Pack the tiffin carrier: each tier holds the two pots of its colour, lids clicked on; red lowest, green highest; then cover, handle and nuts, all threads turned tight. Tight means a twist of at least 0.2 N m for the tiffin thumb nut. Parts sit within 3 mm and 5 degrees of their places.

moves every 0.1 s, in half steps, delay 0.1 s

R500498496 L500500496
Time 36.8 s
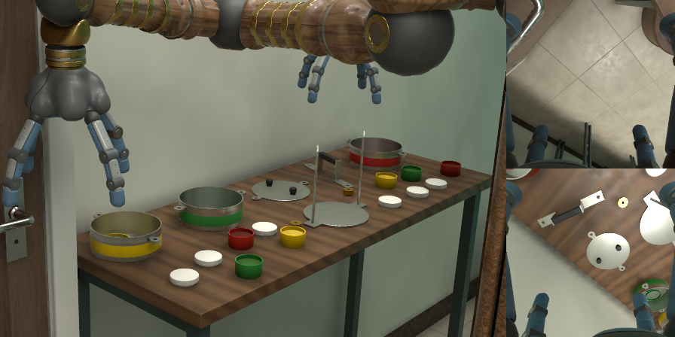C519 R555617757500600500437500423195t500390679i609500679m500609679r391500679e659558752 L431612559500600500563500577195t500610679i610500679m500390679r390500679e492560640

hold
L498496496502500502500
L494490496502498504500
L490482494504496506500
L486476493506496510500
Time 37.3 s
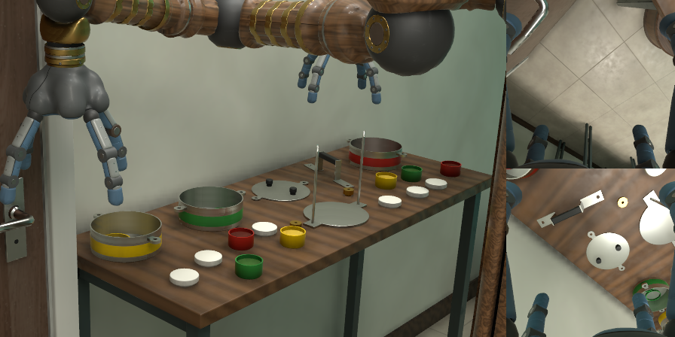C519 R555617757500600500437500423195t500390679i609500679m500609679r391500679e659558752 L430610559498600501562501578195t500610679i610500679m500390679r390500679e492559640

L480470489507496514500e490488494
L475462487507496516500e488488492
L473454487509494518500e486480491
L469444483511492520500e479470485
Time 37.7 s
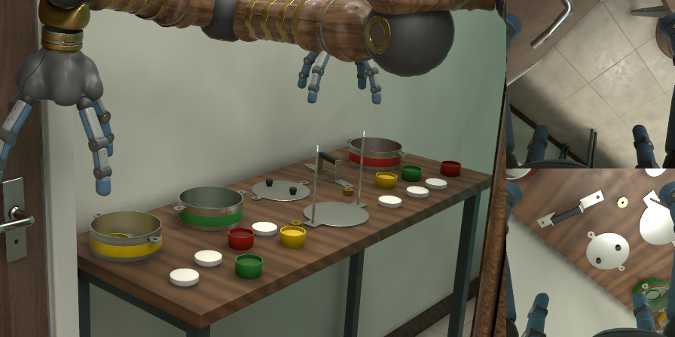C519 R555617757500600500437500423195t500390679i609500679m500609679r391500679e659558752 L425603558487599506560503580195t500610679i610500679m500390679r390500679e489556638

L469436479513492524500e477466483
L467426473513492528500e475468481
L465416469513490529500e475466479
L465406463513490533500e475458477
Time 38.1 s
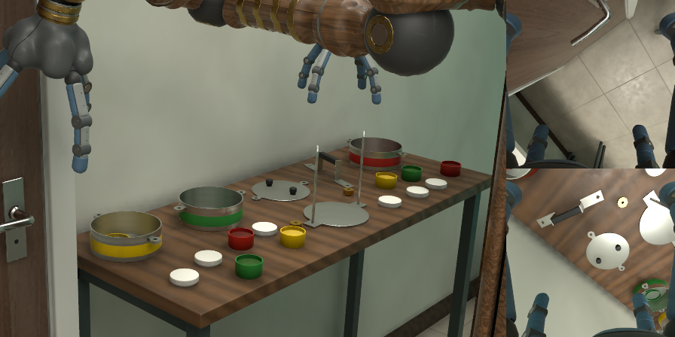C519 R555617757500600500437500423195t500390679i609500679m500609679r391500679e659558752 L416587554468594513553506584195t500610679i610500679m500390679r390500679e484548634

L468394455512490538500e475454473
L472380447512488540500e473454469
L476368439512488544500e471452463
L483356429508488546500e470448457
